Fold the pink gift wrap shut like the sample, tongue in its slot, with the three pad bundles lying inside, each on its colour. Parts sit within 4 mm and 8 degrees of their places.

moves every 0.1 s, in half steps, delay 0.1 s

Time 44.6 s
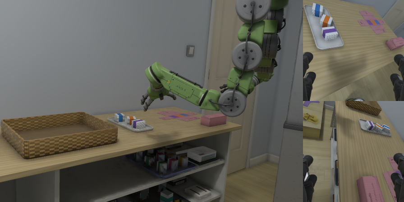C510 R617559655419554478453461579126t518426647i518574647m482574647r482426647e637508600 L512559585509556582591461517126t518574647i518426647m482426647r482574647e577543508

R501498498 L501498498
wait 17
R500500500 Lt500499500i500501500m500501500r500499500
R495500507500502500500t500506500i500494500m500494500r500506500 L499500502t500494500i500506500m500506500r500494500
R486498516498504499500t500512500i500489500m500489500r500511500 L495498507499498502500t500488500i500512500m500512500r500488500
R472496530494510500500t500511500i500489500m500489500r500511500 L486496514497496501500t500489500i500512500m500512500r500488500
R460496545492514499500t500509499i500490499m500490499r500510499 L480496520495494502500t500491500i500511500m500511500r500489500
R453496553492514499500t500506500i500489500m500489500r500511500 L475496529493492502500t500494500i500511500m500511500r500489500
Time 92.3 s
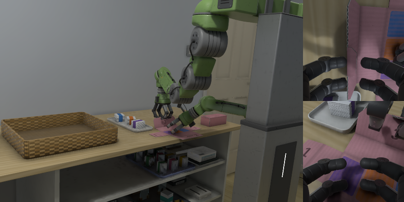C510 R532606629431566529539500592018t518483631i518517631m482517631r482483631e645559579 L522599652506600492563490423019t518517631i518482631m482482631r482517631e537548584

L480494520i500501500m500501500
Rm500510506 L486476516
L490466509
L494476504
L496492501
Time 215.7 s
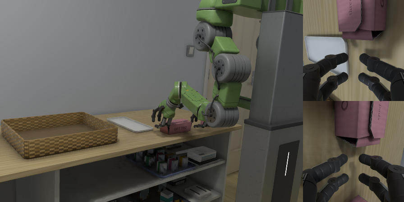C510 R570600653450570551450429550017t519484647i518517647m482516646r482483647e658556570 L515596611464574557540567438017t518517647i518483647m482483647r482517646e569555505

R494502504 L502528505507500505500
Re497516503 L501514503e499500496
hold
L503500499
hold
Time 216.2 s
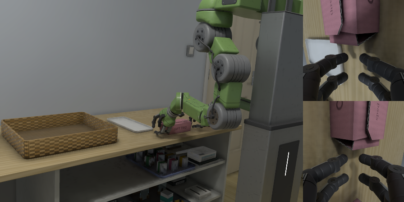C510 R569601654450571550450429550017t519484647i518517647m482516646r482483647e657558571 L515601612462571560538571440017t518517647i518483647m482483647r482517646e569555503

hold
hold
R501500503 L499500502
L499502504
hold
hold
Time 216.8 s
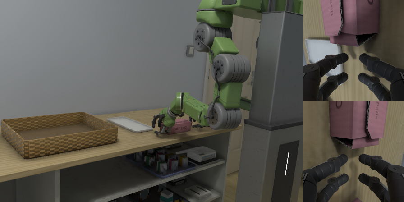C510 R569601654450571551451429550017t519484647i518517647m482516646r482483647e657558571 L515601612462571560538571440017t518517647i518483647m482483647r482517646e569556504

hold
R492500493e502488507 L509498503e494486498
R484500486 L518496509
R482500485 L521498514
R484502486 L519502513
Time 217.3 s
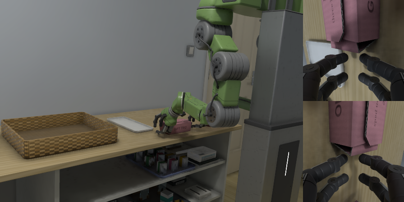C510 R566601652450571551451429550017t519484647i518517647m482516646r482483647e658557572 L518601614462571560538571440017t518517647i518483647m482483647r482517646e566554504

R487500489 L513500511
R490500492498500499500 L510498508
R493498495 L507498505
R497498497
L502500501
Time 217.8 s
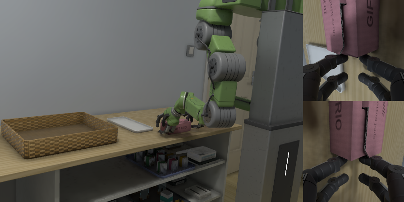C510 R564601650451571550450430551017t519484647i518517647m482516646r482483647e658557574 L521601616462571560538571440017t518517647i518483647m482483647r482517646e565554504

L500500500
R507500505 L494500494
R513500511 L485500488
R521500514 L480498484
R522500514 L481498482
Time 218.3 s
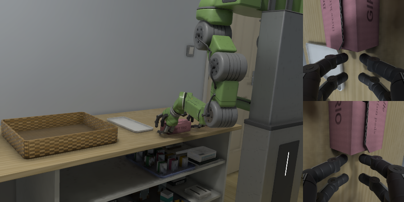C510 R566601652451571550450430551017t519484647i518517647m482516646r482483647e657557573 L518601614462571560538571440017t518517647i518483647m482483647r482517646e567554504

R516500510 L488500487
R505498504
hold
hold
R507482498499500497500t500498500i500502500m500502500r500498500 L500482494498500499500t500503500i500497500m500497500r500503500
R514460497t500492500i500508500m500508500r500492500 L501458485496500499500t500508500i500492500m500492500r500508500
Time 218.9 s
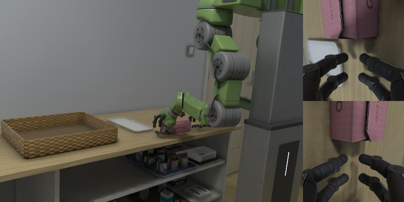C510 R568601653451571550450430551017t519484647i518517647m482516646r482483647e657556571 L516601612462571559538570440017t518517647i518483647m482483647r482517647e568553503

R524434494497500497500t500487500i500513500m500513500r500487500 L502434475494500498500t500513500i500486500m500487500r500514500e510490491
R532414488494500494500t500485499i500515500m500516500r500484499 L504416465493500495500t500515500i500485500m500485500r500515500e511498493
R533406484494500494500i500511500 L507406464493500495500t500510500e509506499
R531408486496500494500e494490498 L508408467493500495500e505502504
R524426487495500496500t500498500e492496504 L506426472e501502509
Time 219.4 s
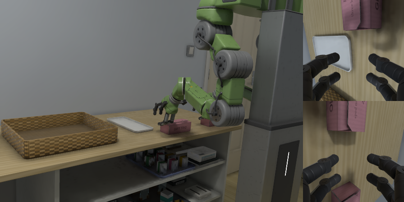C510 R576580651454575547447434554050t519467646i518533647m482533647r482467646e658552569 L518580604465575556540566437051t518534647i518467647m482467647r482533647e571552502

R515448493r500499500e492500506 L504448482496500499500e499506510
R508474496e494502504 L501474490e497506509
Re497502503
hold
hold
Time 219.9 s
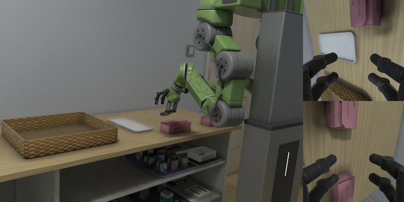C510 R579571649455577546446436555052t519466646i518534647m482534647r482465646e656552569 L518571601465576555541565435052t518534647i518466647m482466647r482534647e571553503

hold
hold
hold
hold
hold
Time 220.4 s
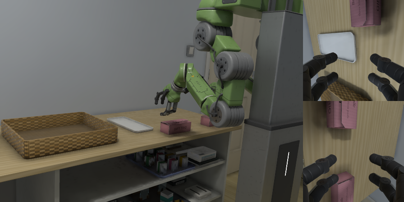C510 R579571649455577546446436555052t519466646i518534647m482534647r482465646e656552569 L518571601465576554541565435052t518534647i518466647m482466647r482534647e571553503

hold
hold
hold
hold
hold
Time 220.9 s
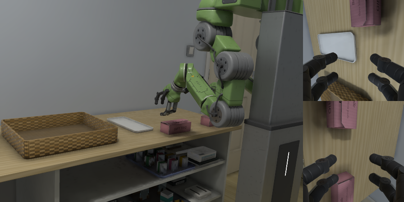C510 R579571649455577546446436555052t519466646i518534647m482534647r482465646e656552569 L518571601465576554541565435052t518534647i518466647m482466647r482534647e571553503

done
